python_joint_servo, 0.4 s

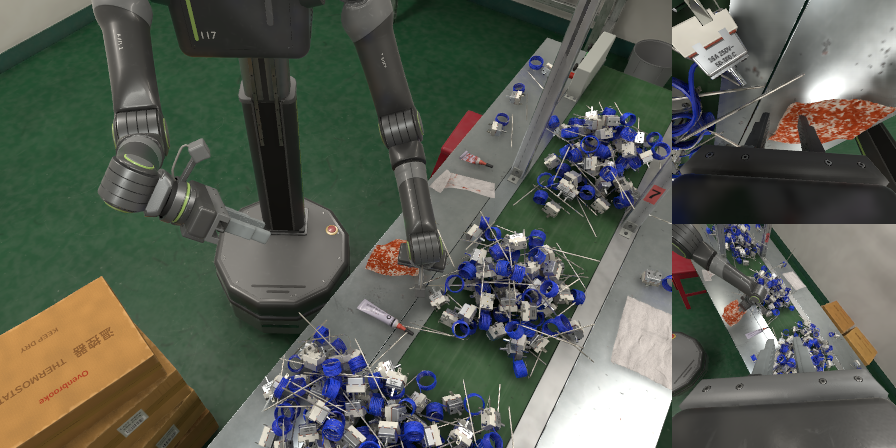R joints 61 -4 65 57 -99 94, 627 89 476, -6 79 -60, 83 38 41, 25. L joints 16 21 56 12 -95 -20, 397 426 19, -38 10 -92, -21 -98 -2, 40. Torso joints 870. Camera 1117 220 1158, -60 -1 -80, -2 100 0
right.servo_j([1.064, -0.072, 1.140, 0.998, -1.732, 1.639])
right.gripper.move(0.025)
left.servo_j([0.285, 0.367, 0.970, 0.218, -1.651, -0.340])
left.gripper.move(0.040)
torso.move(0.870)

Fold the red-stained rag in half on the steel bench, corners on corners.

right.servo_j([1.067, -0.073, 1.132, 0.997, -1.729, 1.636])
left.servo_j([0.297, 0.363, 0.932, 0.214, -1.625, -0.346])
